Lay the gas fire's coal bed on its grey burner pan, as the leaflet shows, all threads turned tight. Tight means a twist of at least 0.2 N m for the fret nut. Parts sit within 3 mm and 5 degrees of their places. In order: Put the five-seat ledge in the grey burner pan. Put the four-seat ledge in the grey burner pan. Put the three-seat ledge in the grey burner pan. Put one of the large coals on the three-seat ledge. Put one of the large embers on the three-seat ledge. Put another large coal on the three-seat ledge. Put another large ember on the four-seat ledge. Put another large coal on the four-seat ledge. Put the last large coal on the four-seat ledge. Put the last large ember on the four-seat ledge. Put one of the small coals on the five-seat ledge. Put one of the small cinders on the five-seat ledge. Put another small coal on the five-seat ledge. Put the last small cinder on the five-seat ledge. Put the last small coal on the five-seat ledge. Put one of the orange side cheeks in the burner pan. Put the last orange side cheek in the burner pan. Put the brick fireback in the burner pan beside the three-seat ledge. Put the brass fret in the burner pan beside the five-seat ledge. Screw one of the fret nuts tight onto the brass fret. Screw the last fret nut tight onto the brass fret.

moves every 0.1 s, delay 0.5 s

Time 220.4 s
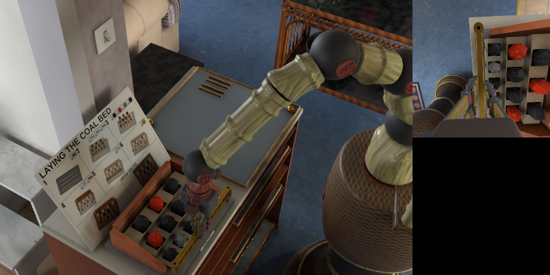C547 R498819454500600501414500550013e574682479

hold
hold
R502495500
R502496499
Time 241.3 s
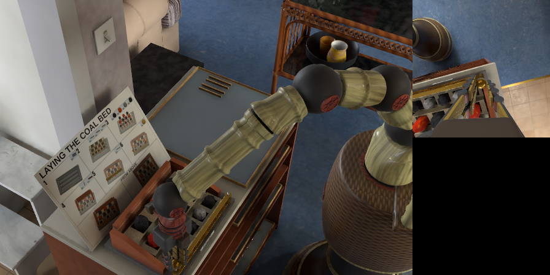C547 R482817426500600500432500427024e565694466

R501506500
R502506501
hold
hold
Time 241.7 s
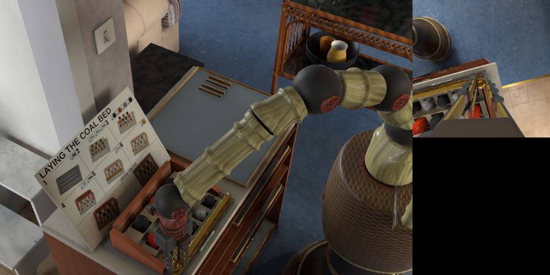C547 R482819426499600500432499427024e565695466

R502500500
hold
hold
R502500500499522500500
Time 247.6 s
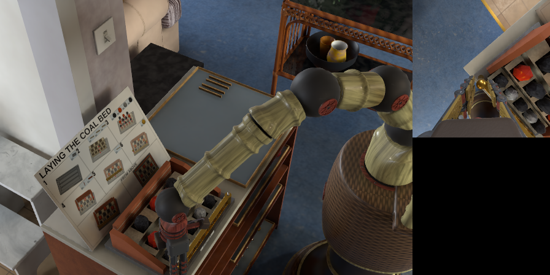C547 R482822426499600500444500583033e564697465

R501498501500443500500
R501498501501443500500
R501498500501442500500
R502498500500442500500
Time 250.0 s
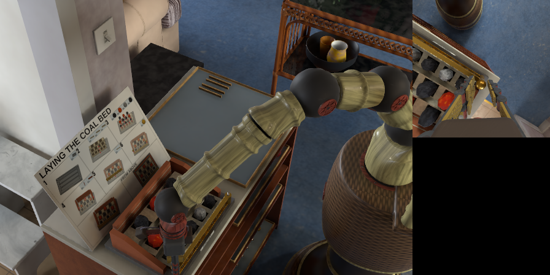C547 R482822426499600500510500401033e564697465

hold
hold
hold
R502498501500512501500
R502498501500534501500
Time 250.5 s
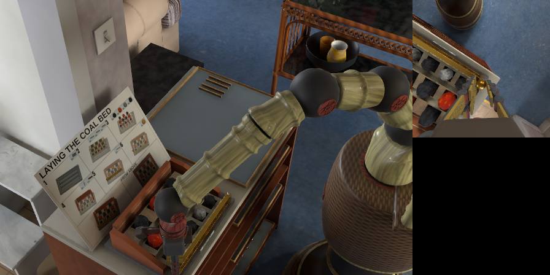C547 R482822426500600500510500401024e563697465

R502498501500551500500
R502498501499557500500
R502498501499558500500
R502498501499558500500
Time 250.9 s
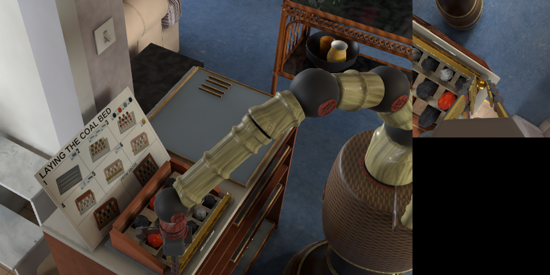C547 R482823426499600500509500400024e563697465

R502498501499557500500
R502497501499557500500
R502497500500558500500
R502497500500558500500
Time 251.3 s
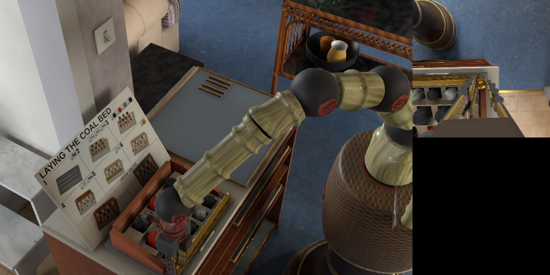C547 R482823426499600500443499418024e564697465

R502497500499558500500
R502497500499558501500
R502497500499557500500
R502497500499557500500
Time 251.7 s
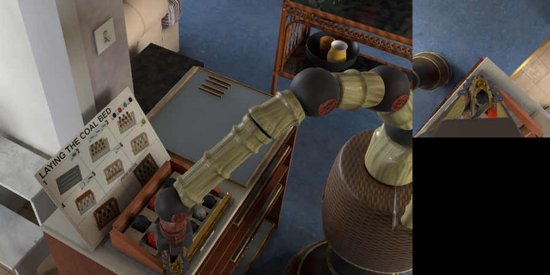C547 R482823426499600499401499485024e564697465

R502497500499558500500
R502497500499558500500
R502497500499558500500
R502497500499557500500
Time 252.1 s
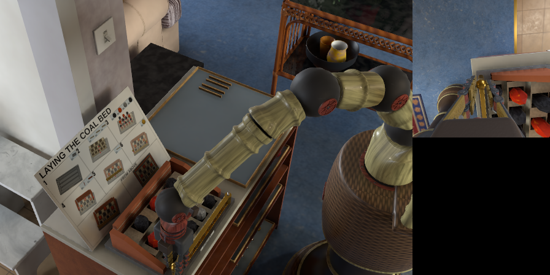C547 R482823426498600500422499563024e564697465

R502497500499557500500
R502497500499558501500
R502497500499558501500
R502497500499558501500
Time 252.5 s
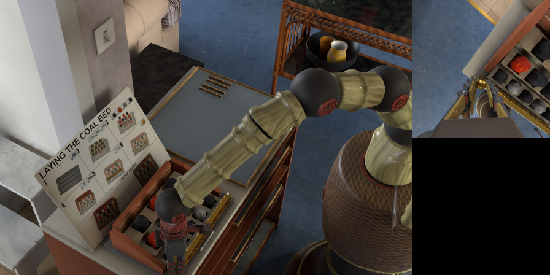C547 R482823426499600500492499600024e564697465

R502497500498558501500
R502497500499558501500
R501497500499557501500
R501497500499557501500
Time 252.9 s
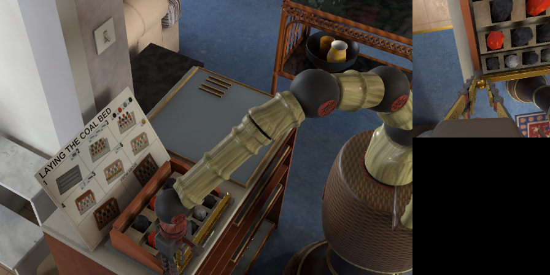C547 R482823426499600501567500574024e564697465

R501497500499558501500
R501497500499558501500
R502497500500546501500
R502497501500524501500
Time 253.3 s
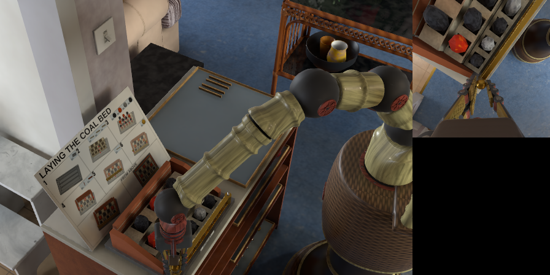C547 R482823426500600500600500501024e564697465

hold
hold
R501497501500499500510
R501497501500499500509
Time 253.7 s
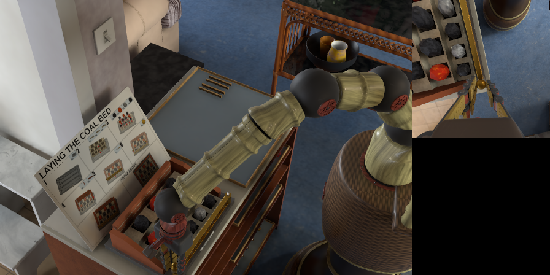C547 R482823426499600500570500429024e563697465

hold
hold
hold
hold
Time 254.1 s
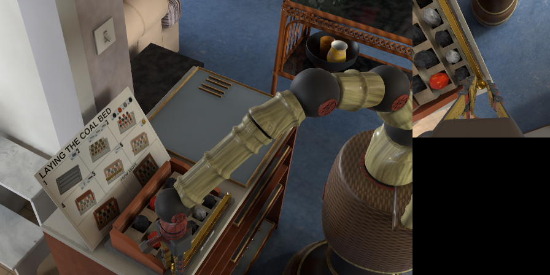C547 R482823426499600500561500421024e564697465

R502498500500497500500
R502498500500478500500
R502498500500456500500
R501498501500444500500
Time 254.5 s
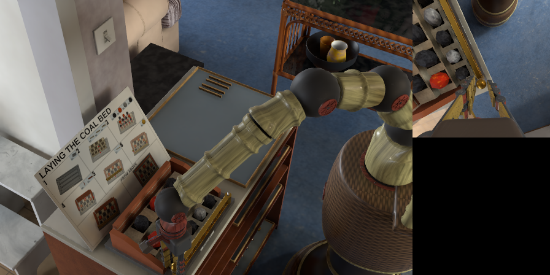C547 R482822426499600500562500421033e564697465

R501498501501443500500
R501498501501443500500
R502498501500442500500
R501498501500442500500
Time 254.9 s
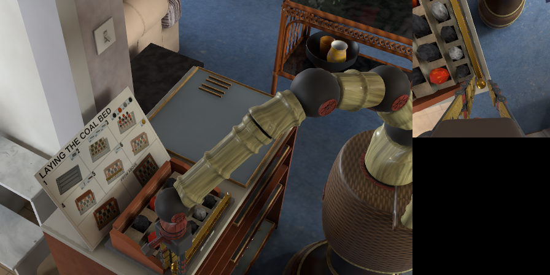C547 R482822425499600500576500435033e564697465

R501498501500442500500
R501498500501442500500
R501498501501442500500
R502498501500443500500
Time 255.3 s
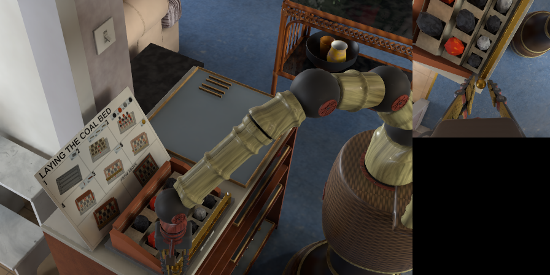C547 R482822425499600500599501511033e564697465

R502498501500443500500
R501498501500442500500
R501498501501442500500
R501498501501442500500
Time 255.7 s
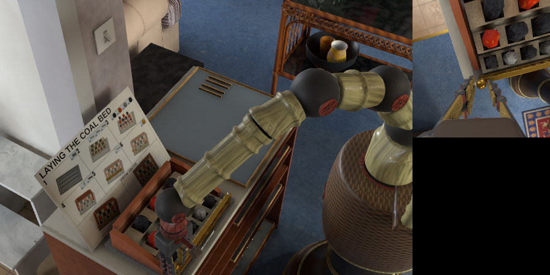C547 R482822425499600500560501580033e564697465

R502498500501442500500
R502498500500442500500
R501498501500443500500
R501498501500443500500
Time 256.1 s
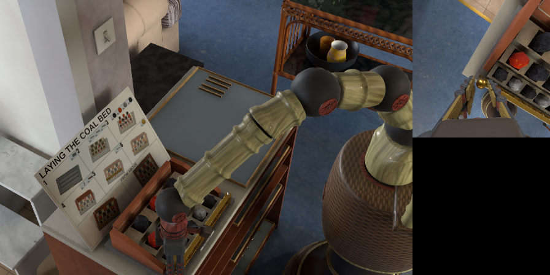C547 R482822426499600500482500598033e564697465

R501498501501442500500
R501498500501442500500
R501498500500442500500
R502498501500443500500
